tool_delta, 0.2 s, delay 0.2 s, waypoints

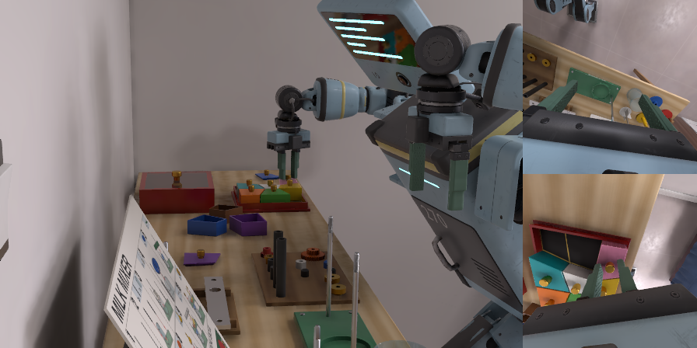R 77 473 2122, 0 100 0, 87 0 50, 27. L 259 279 1137, 0 100 0, 27 0 -96, 110. Base. Camera 537, 0 22 98, 100 -1 0

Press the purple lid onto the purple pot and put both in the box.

R474470476500500500502 L500500500 B500500500
